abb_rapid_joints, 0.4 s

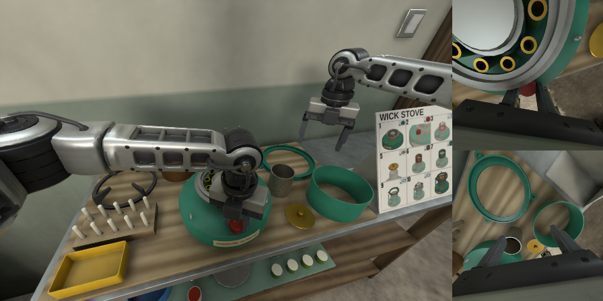R joints 107 55 -101 79 -81 94 -120, 502 -356 183, 0 0 -100, -59 -81 0, 90. L joints 92 1 -97 95 -89 83 -117, 351 -78 80, 0 0 -100, -50 -86 0, 33. Torso joints 383. Base. Camera 127 -15 453, 81 -14 -58, -17 -99 0
T_ROB_R: MoveAbsJ [106.7,54.7,-101.2,79.2,-81.2,94.2,-120.1], vmax, fine, tool0;
T_ROB_R: g_MoveTo 90.0;
T_ROB_L: MoveAbsJ [91.8,1.3,-97.1,94.8,-88.7,82.8,-116.9], vmax, fine, tool0;
T_ROB_L: g_MoveTo 33.0;
Set_torso [383.3];
Set_base [0.0,0.0,0.0];

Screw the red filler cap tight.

T_ROB_L: MoveAbsJ [91.8,1.5,-97.0,95.0,-88.8,82.8,-118.0], vmax, fine, tool0;
T_ROB_L: g_MoveTo 47.0;
Set_base [-0.1,0.1,0.0];
